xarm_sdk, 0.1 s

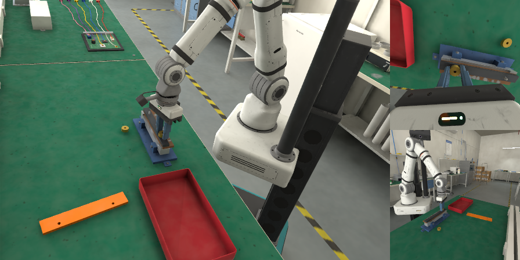R 302 344 82, 0 1 -100, 92 -40 0, 25. Base. Camera -50 1059 689, 26 -77 -59, -89 -42 15
arm.set_servo_cartesian([302.0, 344.4, 81.6, 179.9, -0.5, 66.4])
arm.set_gripper_position(190)
base.move(0.0, 0.0, 0.0)

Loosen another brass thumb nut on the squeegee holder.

arm.set_servo_cartesian([302.3, 344.5, 81.4, 179.9, -0.5, 72.5])
arm.set_gripper_position(0)
base.move(0.3, 0.0, 0.0)
